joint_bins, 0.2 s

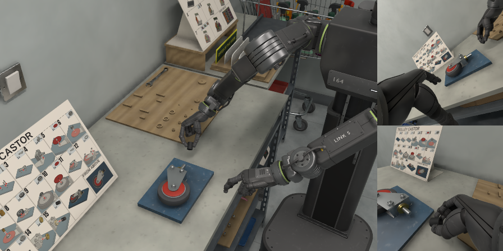R joints 105 -2 140 122 -21 -58 -75, 439 -424 59, 49 31 -81, 36 -92 -13, 13, tips 13 27 105, 20 52 105, 5 52 105, -8 36 49, -18 34 44. L joints 104 -6 -142 68 61 9 63, 590 -148 116, 13 -26 -96, -43 85 -29, 81, tips 13 10 103, 20 -86 105, 5 -90 106, -8 -34 55, -18 -33 50. Torso joints 770. Base. Camera 1311 148 938, -66 -44 -61, -55 83 0

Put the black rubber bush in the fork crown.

126 129 140 125 151 122 136 1 128 128 128 128 128 128 128 128 128 128 128 128 128 128 128 128 128 128 128 128 128 128 255 128 128 128 128 128 128 128 128 128 128 128 128 128 128 128 128 128 128 128
